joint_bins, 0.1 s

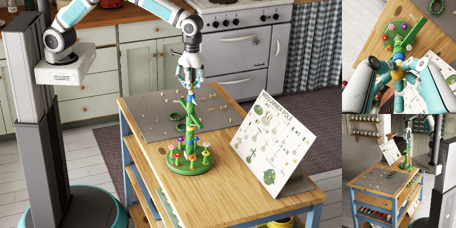R joints 20 36 75 0 68 -26, 656 -211 1182, 0 0 -100, 99 11 0, 25, tips 0 -21 146, 19 -6 146, 11 16 146, -12 17 146, -21 -6 146. Torso joints 821. Base. Camera 740 -1981 2073, -8 86 -50, 100 9 -1

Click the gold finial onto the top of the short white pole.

128 128 128 128 128 128 41 128 128 128 128 128 128 128 129 128 128 128 128 128 128 128 128 128 128 128
